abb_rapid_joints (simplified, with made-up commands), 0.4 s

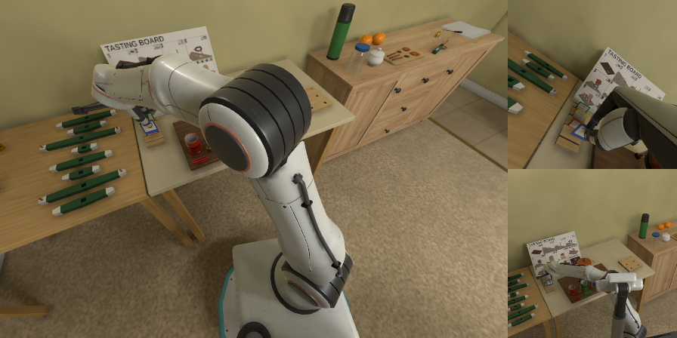R joints -43 22 89 -51 42 48, 636 437 113, 14 2 -99, 97 18 14, 0, tips 22 58 176, 24 77 178, 9 64 89, -14 60 80, -31 59 72. Torso joints 359. Base. Camera 13 146 614, 57 -10 -82, -17 -99 0
MoveAbsJ [-42.9,21.5,89.3,-51.1,41.6,47.7], v10, fine, tool0;
g_MoveTo 0.0;
Set_thumb [21.5,58.2,176.3];
Set_index [23.6,76.7,177.9];
Set_middle [9.2,63.8,89.3];
Set_ring [-14.1,59.9,79.8];
Set_little [-30.9,59.1,72.5];
Set_torso [358.5];
Set_base [0.0,0.0,0.0];

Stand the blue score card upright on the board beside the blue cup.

MoveAbsJ [-38.3,9.8,100.7,-49.2,40.0,41.7], v300, fine, tool0;
Set_thumb [23.3,73.7,170.7];
Set_index [26.1,61.0,172.1];
Set_middle [9.2,64.0,89.1];
Set_ring [-14.2,60.5,79.3];
Set_little [-30.3,59.0,72.4];
Set_base [-0.2,0.0,0.0];
